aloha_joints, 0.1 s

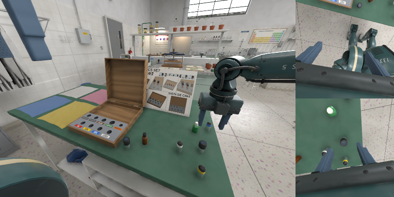R joints 129 19 -121 90 -55 78 -127, 474 -82 941, 4 -3 -100, 6 -100 3, 60. L joints 25 145 22 101 -22 115 -153, 199 291 1197, 0 0 -100, 0 -100 0, 110. Torso joints 244. Base. Head 22 27. Camera 114 34 1201, 83 33 -46, 37 -93 0
[0.430, 2.524, 0.375, 1.767, -0.381, 2.010, -2.677, 1.00, 2.260, 0.328, -2.107, 1.564, -0.956, 1.355, -2.213, 0.54, 0.244, 0.000, 0.000, 0.000, 0.380, 0.477]

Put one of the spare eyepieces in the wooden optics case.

[0.430, 2.524, 0.376, 1.767, -0.381, 2.010, -2.676, 1.00, 2.234, 0.342, -2.112, 1.606, -0.949, 1.317, -2.152, 0.54, 0.244, 0.000, 0.000, 0.000, 0.380, 0.477]
